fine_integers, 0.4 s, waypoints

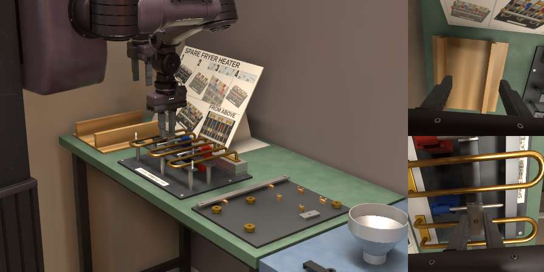R 449 27 104, 0 0 -100, -99 17 0, 21. L 585 286 192, 0 0 -100, -17 -99 0, 70. Base. Camera -755 -1248 702, 69 65 -33, 68 -73 0
44943,2708,10364,20251,-23976,45,2133,58495,28612,19182,31288,-2658,-15,6954,0,0,0

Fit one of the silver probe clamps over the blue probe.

44911,2749,8993,20251,-24001,40,0,58498,28602,19186,31285,-2658,-17,6954,3,-21,-2
